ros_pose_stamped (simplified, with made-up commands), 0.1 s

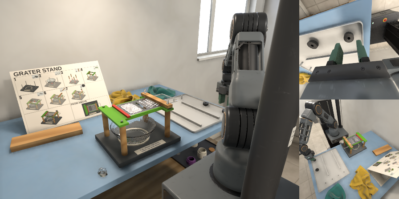R 360 -383 918, 0 0 -100, -100 7 0, 39. Base. Camera -163 477 1305, 76 -54 -36, -59 -81 -2
pose: {position: {x: 0.3600, y: -0.3834, z: 0.9182}, orientation: {x: -0.682, y: 0.731, z: 0.000, w: 0.000}}
gripper: {position: 0.0389}
base: {forward: 0.0000, left: 0.0000, turn_left: 0.000}

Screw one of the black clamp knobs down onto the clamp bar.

pose: {position: {x: 0.3596, y: -0.3915, z: 0.9058}, orientation: {x: -0.697, y: 0.717, z: -0.004, w: 0.001}}
